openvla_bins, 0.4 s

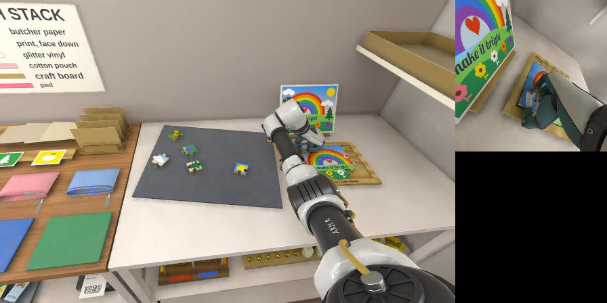R 304 -8 857, 0 66 75, 100 -4 3, 24, tips 16 20 107, 17 73 108, 7 45 62, -10 42 56, -22 42 51. Base. Head -35 38. Camera 579, 5 -73 -68

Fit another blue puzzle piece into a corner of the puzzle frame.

127 130 129 128 128 128 22 128 128 128 128 128 128 128 128 128 128 128 128 128 128 128 128 128 128 128 128
